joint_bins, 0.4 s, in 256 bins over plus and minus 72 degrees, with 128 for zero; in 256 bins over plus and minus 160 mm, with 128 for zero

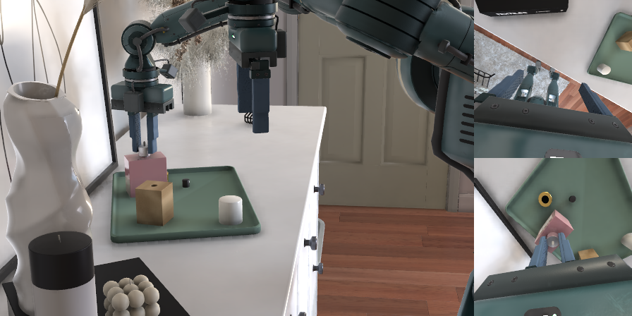R joints -58 142 18 56 -39 69 112, 551 -474 1060, 0 -1 -100, -87 50 -1, 23. L joints 117 7 -91 82 -64 96 -104, 415 -38 1217, 0 0 -100, 0 -100 0, 110. Torso joints 471. Base. Camera 598 1008 1467, -15 -95 -28, -99 16 -2

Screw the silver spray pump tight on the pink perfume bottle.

128 128 128 128 128 128 128 85 128 128 128 128 128 128 128 255 128 128 128 128
